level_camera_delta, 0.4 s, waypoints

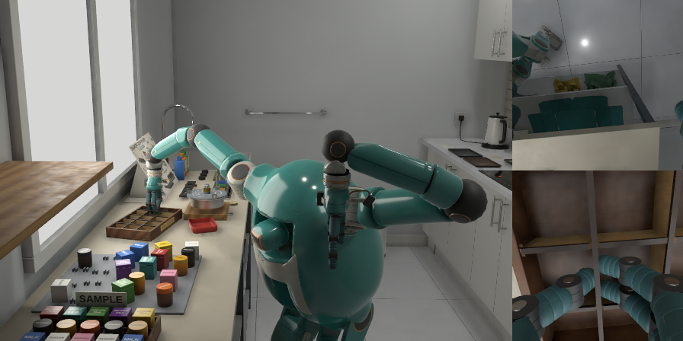R -417 679 2187, -2 100 -5, -27 -5 -96, 0, tips 0 -8 144, 12 7 146, -12 7 146. L 178 449 1162, 0 100 0, -18 0 -98, 126, tips 0 75 145, 12 -74 147, -12 -74 147. Base. Camera 722, 0 23 97, 100 0 0

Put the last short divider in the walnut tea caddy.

R500504500500500500501t500521488i500485492m500484492 L500500500
